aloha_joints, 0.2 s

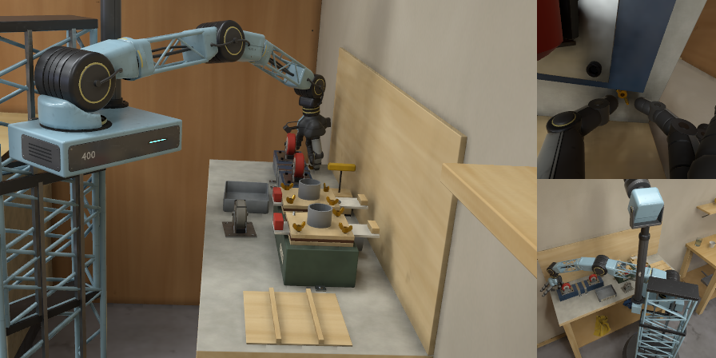R joints -92 79 -11 37 10 54 -54, 88 985 28, 4 19 -98, -76 64 9, 24, tips 0 -25 176, 30 125 157, 0 22 178, -30 121 160. Torso joints 660. Camera 1332 -962 672, -57 77 -30, 79 61 6
[-1.610, 1.370, -0.188, 0.652, 0.175, 0.935, -0.938, 0.15, 0.000, -0.025, 0.176, 0.030, 0.125, 0.157, 0.000, 0.022, 0.178, -0.030, 0.121, 0.160, 0.660]

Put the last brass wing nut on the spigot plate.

[-1.610, 1.372, -0.187, 0.652, 0.175, 0.932, -0.939, 0.16, 0.000, -0.025, 0.176, 0.030, 0.125, 0.157, 0.000, 0.022, 0.178, -0.030, 0.125, 0.156, 0.660]
